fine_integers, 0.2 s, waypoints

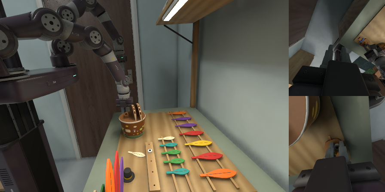R 373 159 49, 0 0 -100, -98 18 0, 16. L 345 414 290, 1 0 -100, 39 -92 0, 24. Base. Camera 474 -621 413, 2 96 -30, 100 -5 -6
37308,15856,4878,20061,-24103,17,1578,34528,41388,29024,-30778,-6277,-160,2393,0,0,0

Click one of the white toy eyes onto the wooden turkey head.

37323,15835,5079,20008,-24118,-77,0,34483,41330,29072,-30773,-6231,-157,2393,0,21,0
